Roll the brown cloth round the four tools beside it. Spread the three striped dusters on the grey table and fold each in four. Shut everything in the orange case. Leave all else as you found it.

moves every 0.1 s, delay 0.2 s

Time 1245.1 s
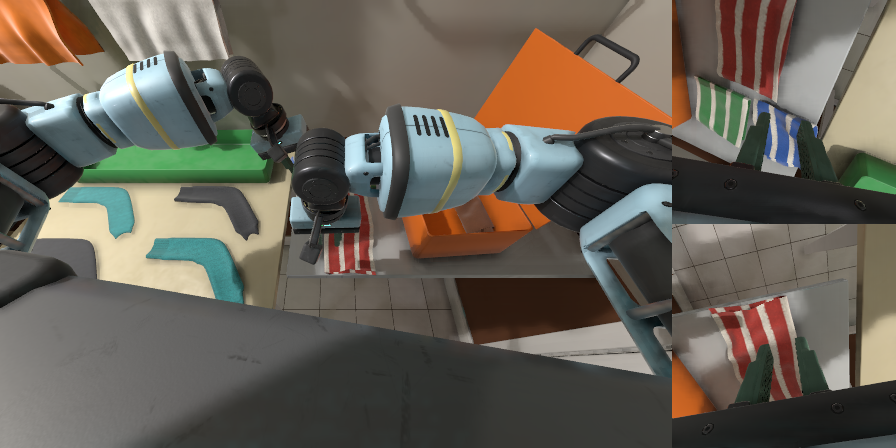C557 R497601305500600505400500498025e573540291 L479596353529595510404530498029e399543303 E509557

B472495500
B486497500
hold
hold
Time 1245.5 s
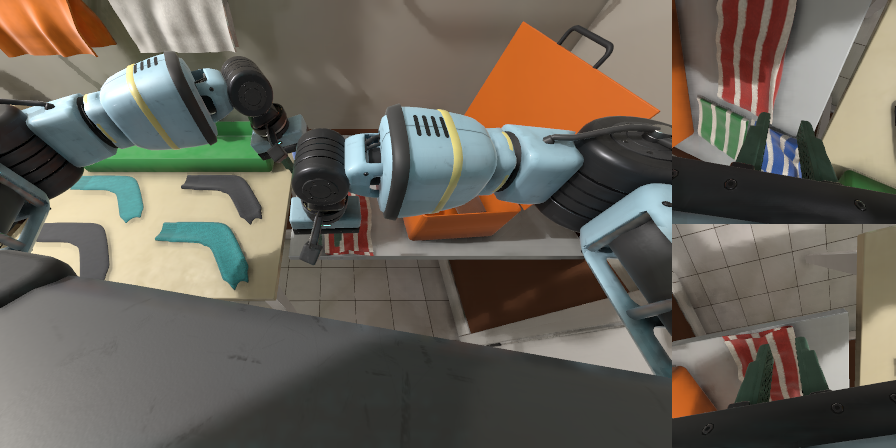C556 R497600306500600506400500498025e573540295 L480595353529595511404530498029e399543307 E509557

hold
hold
hold
hold
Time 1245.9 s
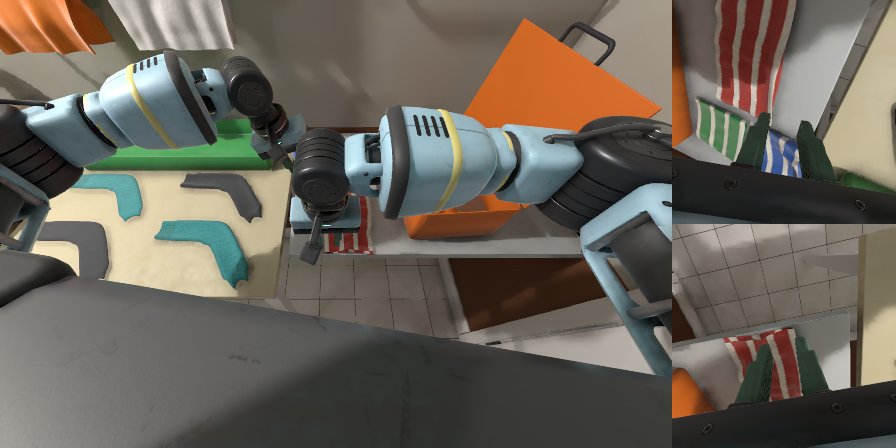C557 R497601305500600505400500498025e573540293 L479596353529595511404530498029e399543305 E509557

hold
R501500500501502500500 L499500499500498500500
R502500500502505499504 L498500498500495500500
R504501501503509499500 L497501497500492501500
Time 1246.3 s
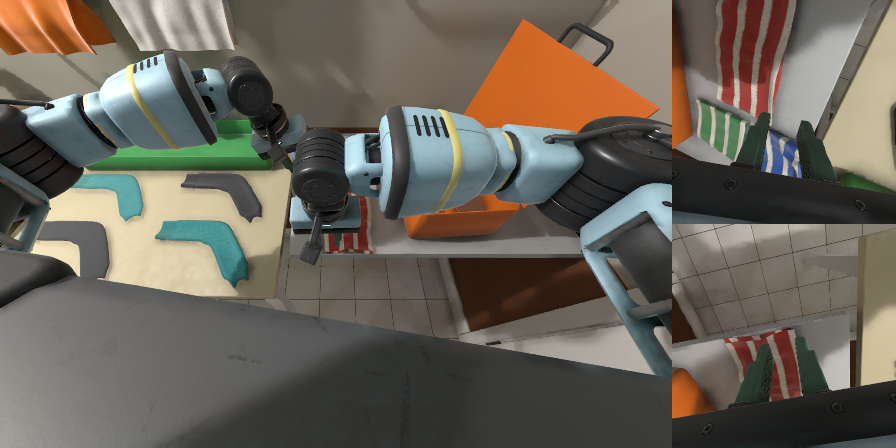C557 R497601305500600505400500498025e573540293 L479596353529595511404530498029e399543305 E509557

R505502502503512499508 L496501497500489501503
R506503502504513499500 L495501496501487501500
R507503501505514498504 L494501495501486501500
R507502501505515498500 L494501495500486502500
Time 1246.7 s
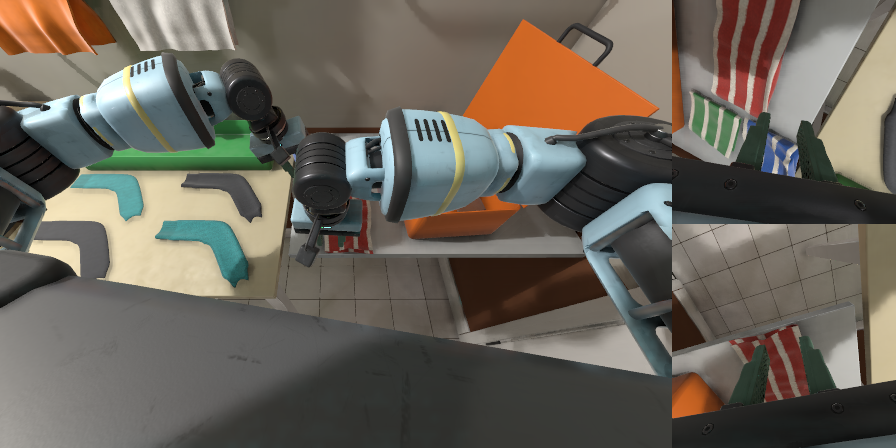C557 R499601306502600509401501513033e573540293 L478596352526595515405529485032e397543304 E509557

R507502502505515498504 L494501495500486502500
R507502501505515498500 L494502495501486501500
R507502501505515498504 L494502495501486501500
R506502501505515498500 L494501495500486501503
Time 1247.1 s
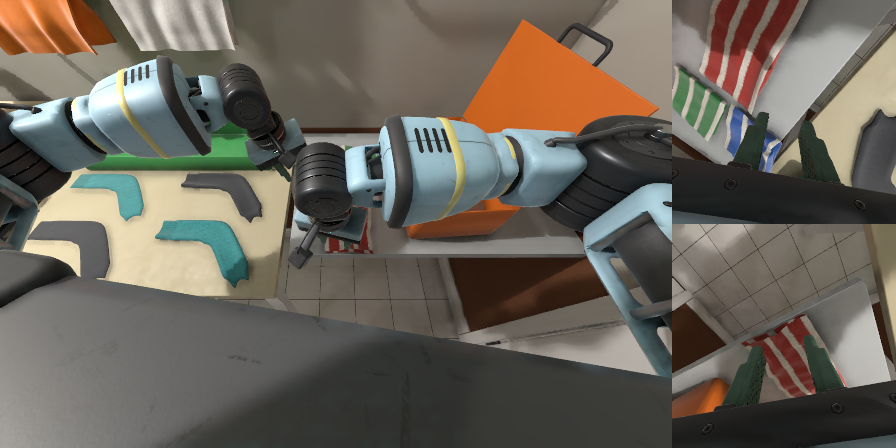C557 R502603306508598516406502534041e573540293 L475597349520596521410527465032e395543304 E509557

R507503501505515498504 L494501495500486502500
R507503501504514499500 L494501495500486502500e499496500
R506503501505514499503e499498500 L495501494500486501504
R506504502505513501500 L496502494501487499500
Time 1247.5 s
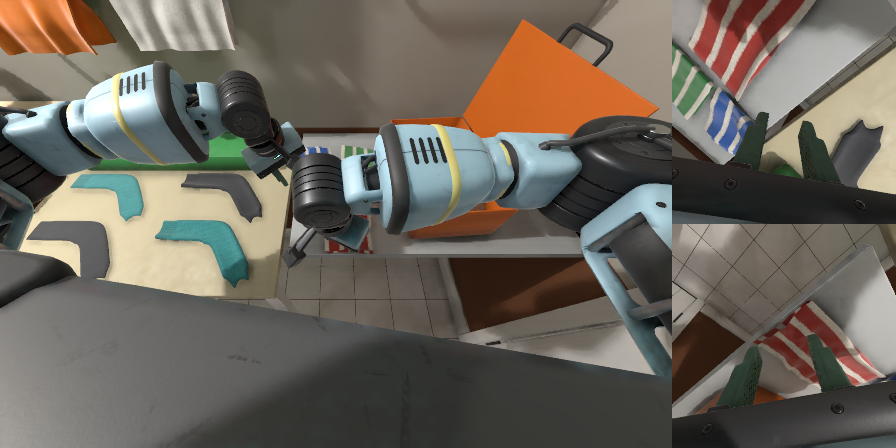C557 R505604307515597520416501555049e572540293 L473597347513596525419525447032e395542303 E509557

R504505503506512503504 L497503492501487498500
R503508503507512506500 L499504491500488496500
R501509504508511507503 L501504490500489495500
R501510505508510508500 L501505489500489494500
